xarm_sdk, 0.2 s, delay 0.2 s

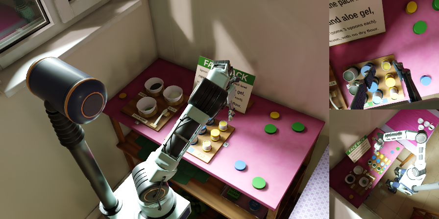R 546 24 91, 6 -1 -100, 0 -100 1, 62. Base. Camera -275 -462 1146, 48 50 -72, 62 -77 -13
arm.set_servo_cartesian([545.6, 24.2, 90.9, 179.4, -3.6, -0.1])
arm.set_gripper_position(383)
base.move(0.0, 0.0, 0.0)

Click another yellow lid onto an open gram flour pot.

arm.set_servo_cartesian([621.9, -43.6, 91.2, 179.3, -7.3, 0.0])
